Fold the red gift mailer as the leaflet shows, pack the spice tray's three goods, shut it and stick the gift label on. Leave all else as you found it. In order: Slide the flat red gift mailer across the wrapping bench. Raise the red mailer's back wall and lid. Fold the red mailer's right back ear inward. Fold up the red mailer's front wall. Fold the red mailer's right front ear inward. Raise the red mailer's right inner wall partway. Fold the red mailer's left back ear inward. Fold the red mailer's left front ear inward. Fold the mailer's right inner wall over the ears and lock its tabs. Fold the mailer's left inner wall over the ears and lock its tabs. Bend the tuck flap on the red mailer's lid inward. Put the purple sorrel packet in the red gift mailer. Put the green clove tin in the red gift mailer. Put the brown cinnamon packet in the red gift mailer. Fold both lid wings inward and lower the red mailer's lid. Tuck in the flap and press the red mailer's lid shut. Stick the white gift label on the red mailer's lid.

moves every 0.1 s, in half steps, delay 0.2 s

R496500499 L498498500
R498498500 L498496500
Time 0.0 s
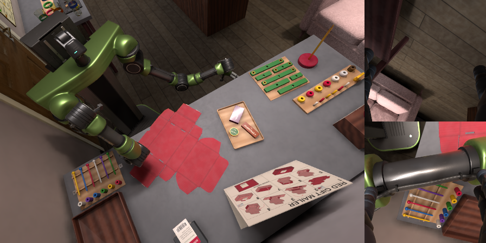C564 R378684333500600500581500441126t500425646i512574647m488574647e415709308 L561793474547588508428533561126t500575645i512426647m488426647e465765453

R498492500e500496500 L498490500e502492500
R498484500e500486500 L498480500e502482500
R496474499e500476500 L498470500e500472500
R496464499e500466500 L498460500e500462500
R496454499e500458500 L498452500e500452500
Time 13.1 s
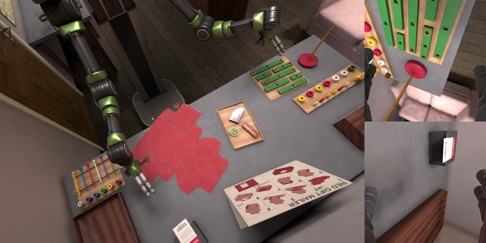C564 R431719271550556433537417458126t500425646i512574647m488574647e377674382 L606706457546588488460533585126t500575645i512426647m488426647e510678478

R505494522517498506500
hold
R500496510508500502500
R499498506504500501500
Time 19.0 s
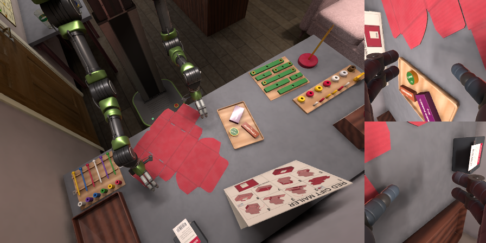C564 R432730276547567442542426448070t500456646i512543646m488543646e380669378 L499729369524567430478574563070t500544645i512457647m488457647e459700475

hold
R501496504
L499498504
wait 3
R498506500 L500506498
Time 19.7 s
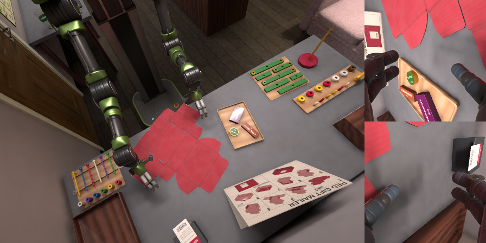C564 R432729276547567442542426448070t500456646i512543646m488543646e381669379 L499729369524567430478574563070t500544645i512457647m488457647e459700475

R499516496 L499516496
R498528491 L498530491
R497538487 L497538487
R496544489496500499500 L497544487
R496544491492500498500 L497546487
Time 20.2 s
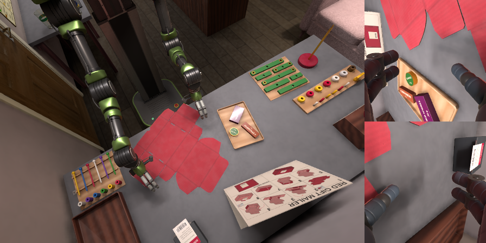C564 R432732275547567442542426448070t500456646i512543646m488543646e381668377 L499731368524567430478574563070t500544645i512457647m488457647e459699475

R496544499488502497500 L498546491
R495540503488502497500 L499544496
R496534507488502497500 L498536500
R496526507490502498500 L500530502
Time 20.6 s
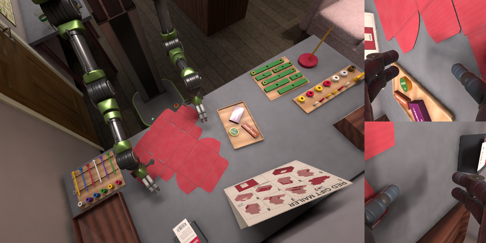C564 R432739273547565440541424450070t500456646i512543646m488543646e382664374 L499738366524567430478574563070t500544645i512457647m488457647e459699474

R499516506
L500510502
Rt500496500 Lt500501500
hold
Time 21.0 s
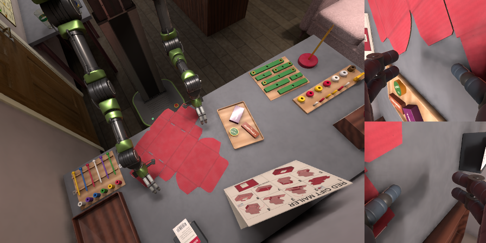C564 R431743273547561437540421454067t500459645i512543646m488543646e381666376 L498743366524567430478574563069t500543645i512457647m488457647e459699474

Rt500493500 Lt500503500
hold
Rt500491500 L500502500t500504501
R495500505 L497498503t500505501
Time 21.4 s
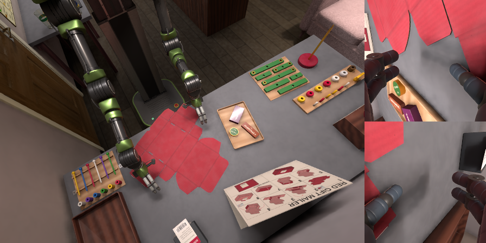C564 R431743273547561436540421454065t500460645i512543646m488543646e381665375 L498743366524567430478574564067t500542645i512457647m488457647e459699474

R490498508t500490501 L493496505
R482498517t500490501 L495496505t500505500
R472498526t500489501 L497496505t500505500
R460500540 L501498506t500506500
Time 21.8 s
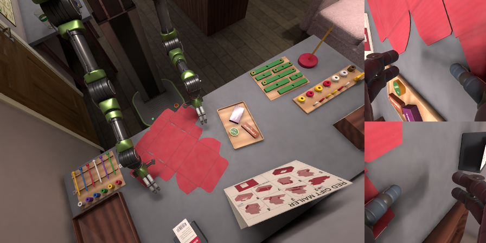C564 R431743273547561436540420454067t500459645i512543646m488543646e381666376 L498743366524567430478574564068t500542646i512457647m488457647e459699475

R454502551t500490500 L505498507
R448504558 L507500508
R447504562 L509500506
R449504564t500491499 L511500506
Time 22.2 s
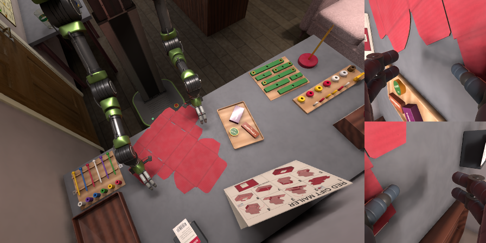C564 R426742278547560436540420454069t500456646i512543646m488543646e377676384 L498743366524567430478574563070t500544646i512457647m488457647e459700475

R451504565 L511500506
R452504567t500491499 L511500506
R452504567 L509500506
R454504570 L509500506t500503499
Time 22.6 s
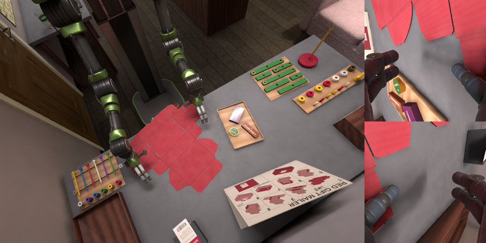C564 R419742287547560436540420454070t500456646i512543646m488543646e371686395 L500743367524567430478574563070t500545646i512457647m488457647e459700475

R453504572 L511500506
R457506572 L511500506
R459506573 L511500506
R461506575 L509500506t500502500
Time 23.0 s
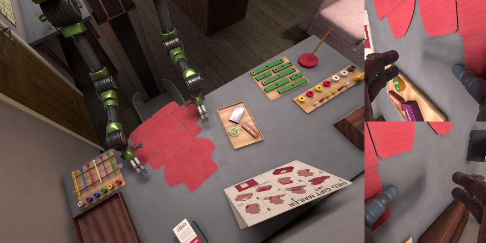C564 R412742296547560436540420454070t500455645i512543646m488543646e366693405 L501743368524567430478574563071t500545645i512457647m488457647e459700476

R461504575 L509500506
R462504578 L509500506
R467504577 L509500506t500501501
R473504568
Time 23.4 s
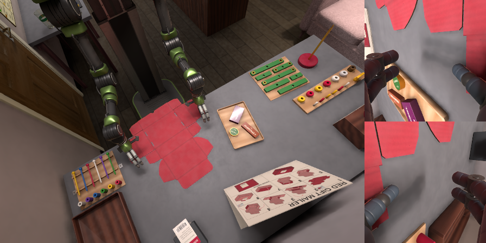C564 R406742307547560436540420454070t500455645i512543646m488543646e362698416 L502743369524567430478574563071t500545645i512457647m488457647e459700476

R480504555t500492500 L505500503
R485504538 L503500503
R491500523t500493500 L504496501
R496480507 L505474497
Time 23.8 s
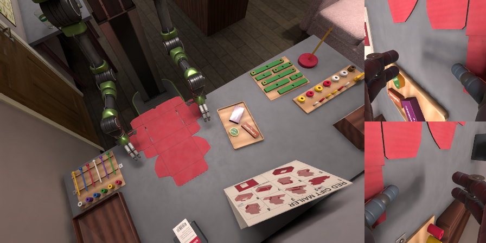C564 R402742316547560436540420455070t500455645i512543646m488543646e359701426 L503743369524567430478574563070t500544646i512457647m488457647e460700476

R502458500500498500500 L501452496498502498500t500506500i500495500m500495500
R507452495498494500500 L479440503501512488500
R511458496496488499500t500503500 L453442516505524479500t500503500
R517470496492480498500t500506500 L430450528508534471500
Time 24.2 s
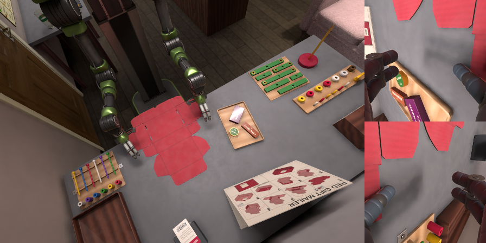C564 R402739317548561436540421454076t500450645i512543646m488543646e358701428 L504739369524567430479574563075t500548646i512455647m488455647e460700476

R521476497490474498500t500506500 L419456533509538467500
R526480493490470498500t500504500 L414464536508540465500
R528484494490468498500 L412472538508540465500
R528488492490466498500 L410480537508540465500
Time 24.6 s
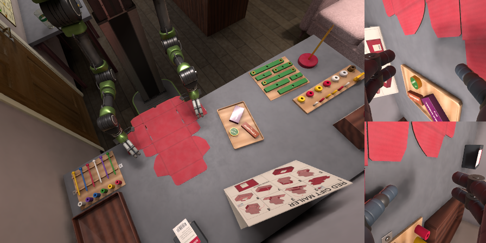C564 R405734317554558439544419462071t500454645i512543646m488543646e359701426 L494731372522566429500573568080t500550646i512453647m488453647e456701479

R528490492488466497500 L406488537510540465500
R527492490488466499500 L404498536510542463500
R527496490488466499500 L402506536510542463500
R527500488488466499500 L402512536508542465500
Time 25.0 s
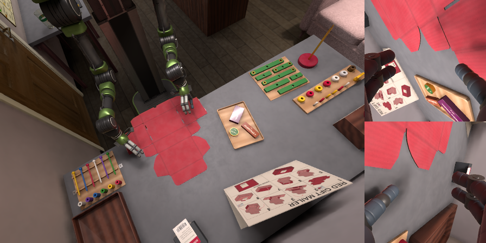C564 R409733315565554447548416474070t500456645i512543646m488543646e359700423 L480728378519566427528567568080t500550646i512453647m488453647e452702487

R527504488490466498500 L404514536508540465500
R525508487490468498500 L403516538508540465500
R523512489490468498500 L406516537510540465500
R521512488488468499500 L405518538510542465500
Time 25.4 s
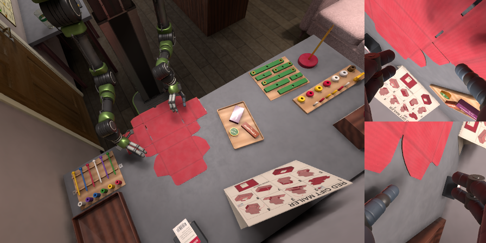C564 R414733313574551456551415488070t500456645i512543646m488543646e360699420 L465730383516566427555556562080t500550646i512453647m488453647e449703496

R521514488488468499500 L407520539510542465500
R521516490488466499500 L409522541508542465500
R521516488488468497500 L411526542508542465500
R519514490490468498500 L413532542508540465500
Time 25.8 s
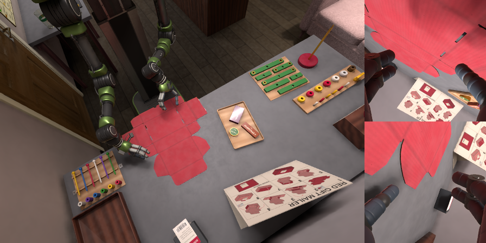C564 R417735311581548467552414502070t500456645i512543646m488543646e361698415 L451733388513567427576541551080t500550646i512453647m488453647e450703502

R517512489490472498500 L416540545510540465500
R514510493492476500500 L420546546510540465500
R511508494494482501500 L429550544509540467500
R507506497496488501500 L449538534507530477500
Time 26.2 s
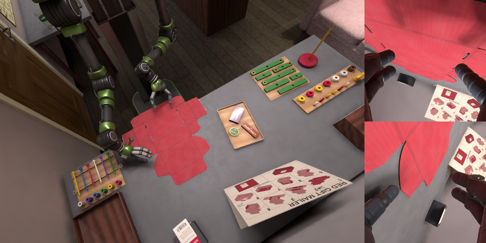C564 R420737310586546478549414515070t500456645i512543646m488543646e361696410 L437738394510569428591523534080t500550646i512453647m488453647e452703506

L473522521503518486500
hold
hold
hold
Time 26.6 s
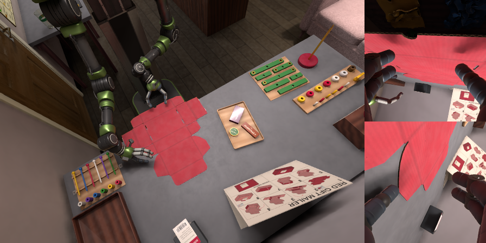C564 R421738309587546483548415520070t500456645i512543646m488543646e362694407 L430744399508570429597510521080t500550646i512453647m488453647e455703507

L500500502
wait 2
R500500500 L498510500
R500502498 L496522499
R501504494 L497532497
R501504494 L495534497
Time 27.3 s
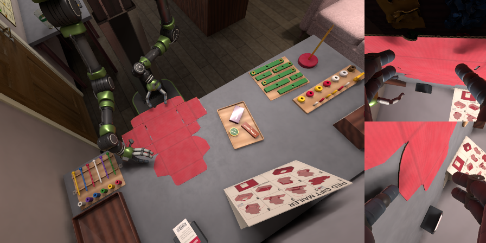C564 R421739309587546483548415520070t500456645i512543646m488543646e362694407 L429744399508570429598509520080t500550646i512453647m488453647e455703508

R501506494 L495536497
R501506494 L495534497
R501506494 L497526497
R506504491 Lt500499500
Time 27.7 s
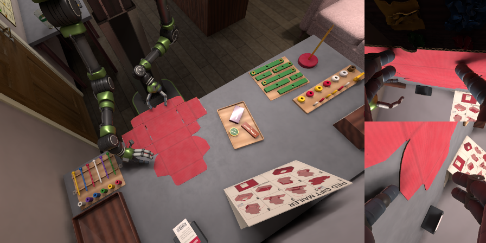C564 R422739308587546483548415520070t500456645i512543646m488543646e362694405 L429749398508570429598509520080t500550646i512453647m488453647e454703507

R524504483498498498500 L500506500
R547500473499496494500
R565498467500494492500 Lt500499499
R572498463500494492500 Lt500498499
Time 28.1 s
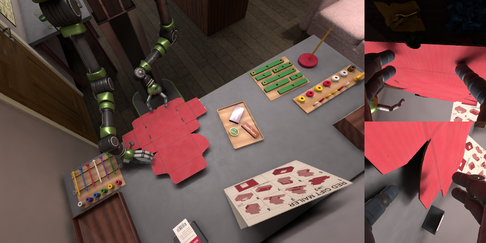C564 R422741306588545483548415520070t500456645i512543646m488543646e363693403 L428753398508570429598509520080t500550646i512453647m488453647e454703506

R574498461500494492500
R572498463499494494500 L500498502
R553496473499496496500 L500486502
L500474502
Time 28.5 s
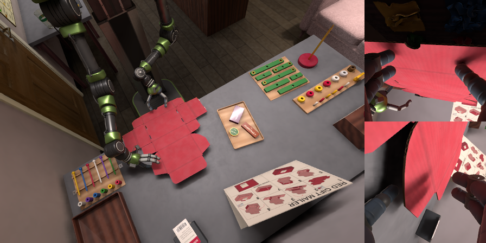C564 R433741301590541486543413522070t500456645i512543646m488543646e367687395 L428753398508570429598509520079t500549645i512453647m488453647e454703506

L500464502t500500501
L502458500
L506452489t500501501
L516448473
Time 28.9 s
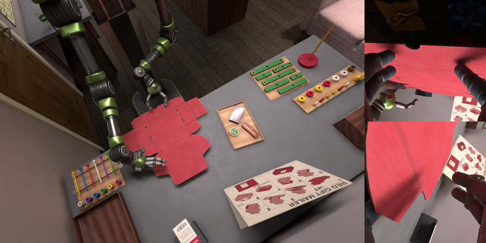C564 R439741297591539488541412523070t500456645i512543646m488543646e371682389 L428750398508570429598509520078t500548645i512453647m488453647e454703506

L532456446
L550470423
L560484405
R502498500 L567498400
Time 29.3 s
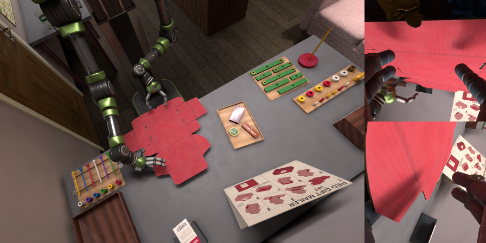C564 R439740297591539488541412523070t500456645i512543646m488543646e371682388 L430743394508570429598510520079t500549646i512453647m488453647e453703505

R504498501 L562516407
L552534423
R503498503t500501500 L534546450
R501492504500498498500 L520550474
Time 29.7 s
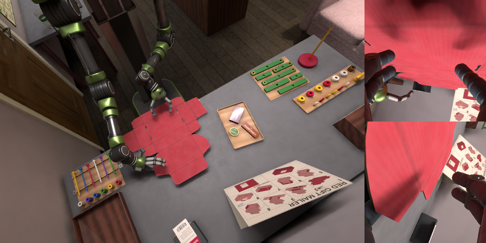C564 R440741297591539488541412523070t500456645i512543646m488543646e371682388 L439742380507570429598510520079t500549646i512453647m488453647e448703497

R494460511499492485500 L508538492
R485422519500484471500
R475394529501480459500
R469382540502474455500
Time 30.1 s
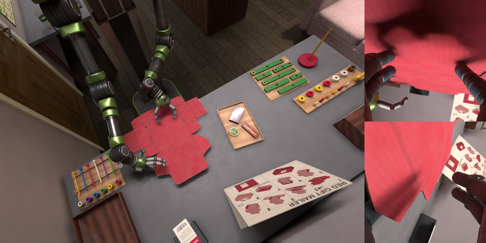C564 R440739297592538489540411523070t500456645i512543646m488543646e371682388 L444749373508570429598509520079t500549646i512453647m488453647e447703492

R462386551501472457500
R459390563501470459500 Li500499500
R455398574501468466500
R453406582503468470500
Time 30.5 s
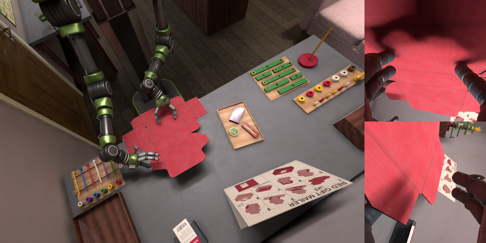C564 R436723303598518500517405526071t500455645i512543646m488543646e365685391 L444749373509570429598508520079t500549646i512453647m488453647e447703492

R449418591503468478500t500503500
R448430597504468482500 Lt500500499
R444444604503470488500t500504500
R443456608501472494500
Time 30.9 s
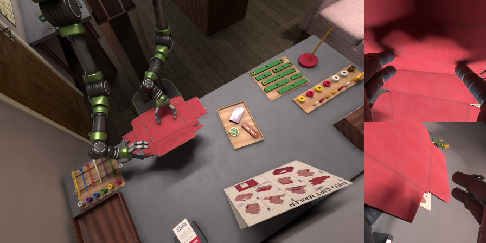C564 R429708314599502516498403526071t500454645i512543646m488543646e360689396 L444749373509570429598508520079t500549646i512452647m488453647e447703491

R442472612500474498500 Lt500500501i500499500
R444484615500476502500 L501508504
R446500615499478506500
R446512615496482509500 Li500501500
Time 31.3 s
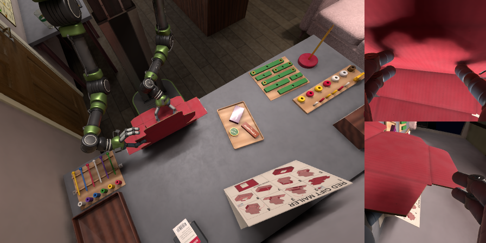C564 R420701330595497530490404524070t500456645i512543646m488543646e357693404 L444749373508570429598509520079t500549645i512451647m488453647e447703492

R450528616495486515500 Lt500502501
R455542613492494519500
R459556610490500526500
R465562601488504528500t500499500
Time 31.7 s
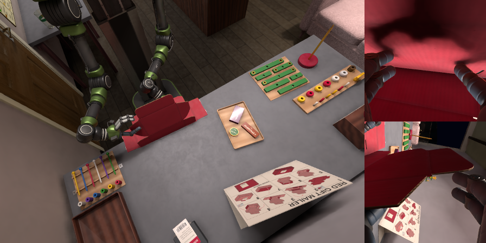C564 R411702348592502539492404525068t500458645i512543646m488543646e354698416 L443749373509570429598508520079t500548645i512451647m488453647e447703491

R475548574491504523500 Lt500503500
R487526538t500498500
R505488489503498497500
R520460447508494481500t500498500 Lt500503500
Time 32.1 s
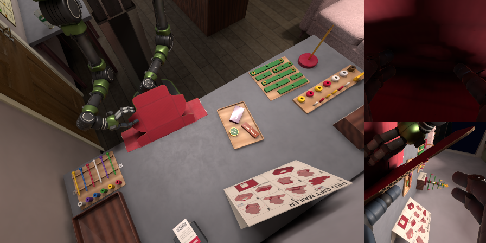C564 R405711363591516537504405530068t500458645i512543646m488543646e353702432 L443749373509570429598508520079t500548646i512452647m488453647e447703491

R532442413512494474500 Lt500504500
R539440396512496472500
R547450390511502478500
R554460387508508483500t500499500
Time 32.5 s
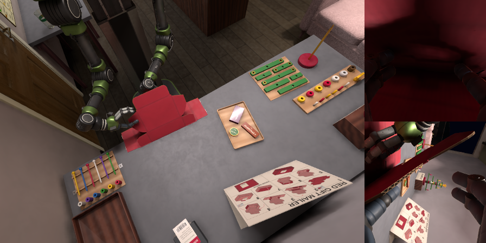C564 R407707359591511539499404528069t500456645i512543646m488543646e354701426 L443749373509570429598508520079t500548646i512452647m488453647e447703491

R558476386505516489500 Lt500504500
R560490386502520492500
R562506387501524494500
R562522389500526498500 Lt500504500
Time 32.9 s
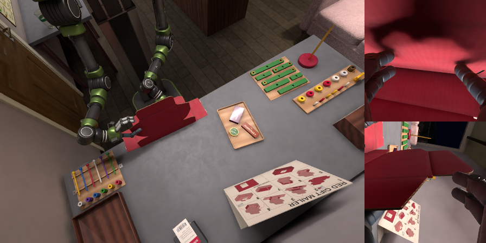C564 R414701341593499538489403524070t500456645i512543646m488543646e355696410 L443749373509570429598508520079t500548646i512452647m488453647e447703491

R561538393499530504500
R553550399498530510500t500504500i500496500m500496500
R519554416497522516500t500512500i500488500m500488500
R480554434495512521500t500512500i500488500m500488500
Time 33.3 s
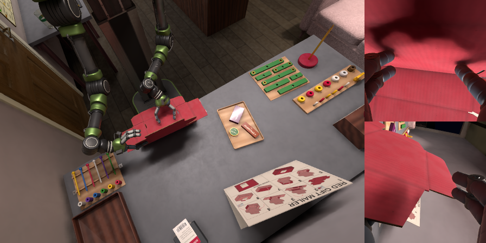C564 R422702326596496528489403524070t500455645i512543646m488543646e358691399 L443749373509570429598508520079t500549645i512452647m488453647e447703491

R448552448494502525500t500512500i500489500m500489500
R434550457494498525500t500508498i500494499m500494499
R427550459494496525500t500503500i500498500m500498500
R431548462495496523500t500508498i500494499m500494499
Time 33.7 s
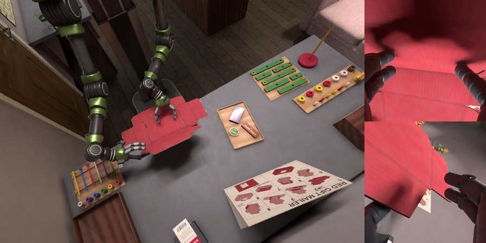C564 R425710312598504518499403526050t500466646i512533646m488533646e359686392 L443749373509570429598508520080t500549645i512452647m488453647e447703491

R449534472496496518500t500517495i500487497m500487497 Li500499500
R470520485t500503500i500497500m500497500
Rt500494502i500503501m500503501
hold
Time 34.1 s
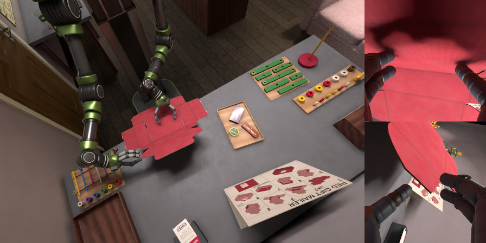C564 R413719305596517520511405529030t500477643i512525645m488525645e356681385 L443749373509570429598508520080t500549645i512452647m488453647e447703491

hold
hold
hold
hold
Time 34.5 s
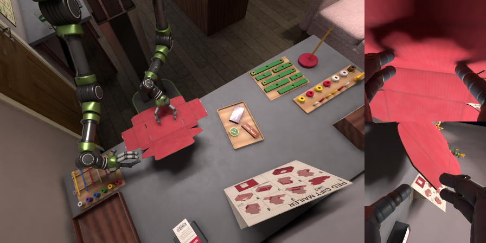C564 R411720304596520521513405529038t500472645i512527646m488527646e356680384 L443749373509570429598508520080t500549645i512452647m488453647e447703491

R502498500
R504500501
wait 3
R490524518495496511500
R479552538491494521500
R469576555489490530500
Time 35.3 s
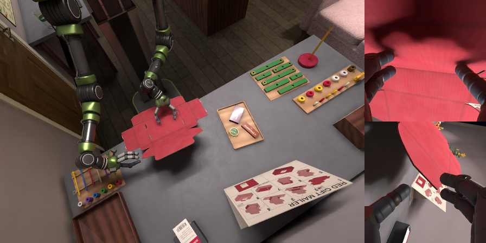C564 R412720304596520520513405529039t500472645i512527646m488527646e356680384 L443749373509570429598508520080t500549645i512452647m488453647e447703491

R468586563489490532500 Lt500503501
R477586567489490532500
R492580572490490528500
R524562575491492521500
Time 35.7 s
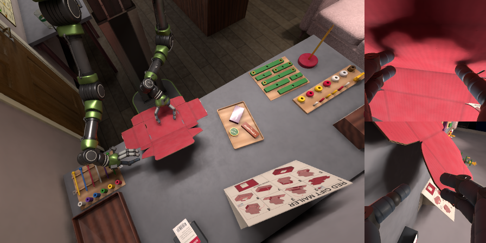C564 R408730311592532523523409535039t500471645i512527646m488527646e356685390 L443749373509570429598508520080t500549645i512452647m488453647e447703491

R551536577 Lt500502500
R543502575
R521474572500500502500 Lt500502499
R501460568
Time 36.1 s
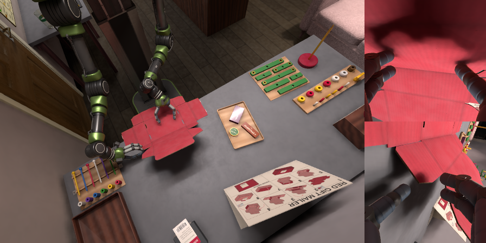C564 R409741321586544525533414540039t500471645i512527646m488527646e358691400 L443749373509570429598508520080t500549646i512452647m488453647e447703491

R498460565
R504468564 Lt500503500
R514476565 Li500501500
R525484563
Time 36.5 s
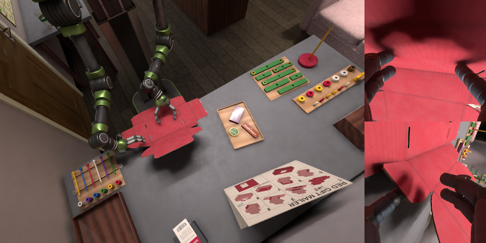C564 R411737332586546524534415540040t500471645i512527646m488527646e358696411 L443749373509570429598508520080t500549645i512452646m488453647e447703491

R534490561
R543498557
R550506550
R555512539
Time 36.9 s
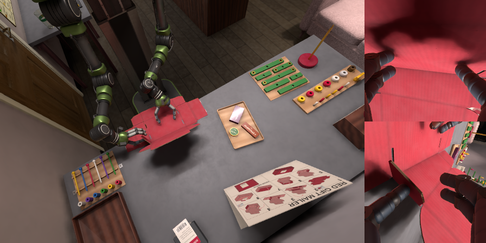C564 R414734341586546524534415540040t500471645i512527646m488527646e358699419 L443749373509570429598508520080t500549645i512452646m488453647e447703491

R559518529 Lt500502501
R560520515
R560524505
R557528492
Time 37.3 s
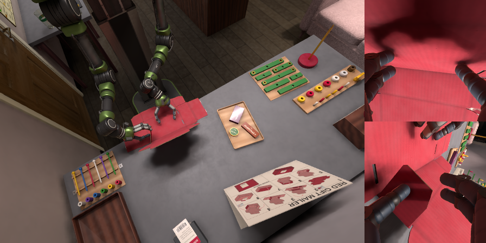C564 R422735347586545525534415540039t500471645i512527646m488527646e359701424 L443749373509570429598508520080t500549645i512452646m488453647e447703491

R552532485
R536524485 Li500499500
R518512492
R489490506
